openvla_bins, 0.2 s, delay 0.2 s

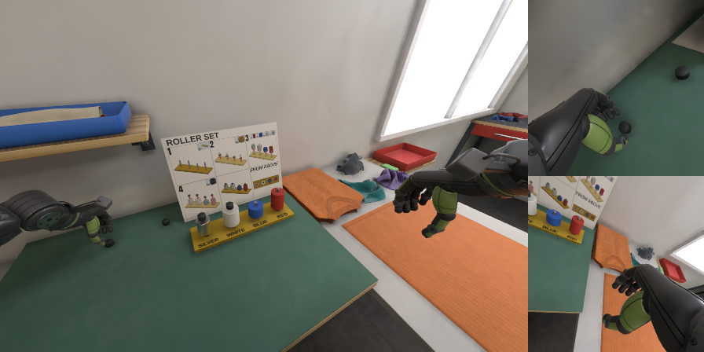R 300 84 365, 0 86 52, -8 -51 85, 49, tips 14 15 124, 21 79 125, 4 79 125, -13 80 122, -28 81 110. L -487 182 561, 0 85 52, 37 49 -79, 38, tips 15 -20 124, 21 -73 125, 4 -73 125, -13 -74 122, -28 -76 109. Base. Head 0 32. Camera 494, 0 -85 -52

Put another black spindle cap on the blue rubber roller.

128 128 128 128 128 128 132 128 128 128 128 128 128 128 128 128 128 128 128 128 128 128 128 128 128 128 128 128 101 128 128 128 128 128 128 128 128 128 128 128 128 128 128 128 128 128 128 128 128
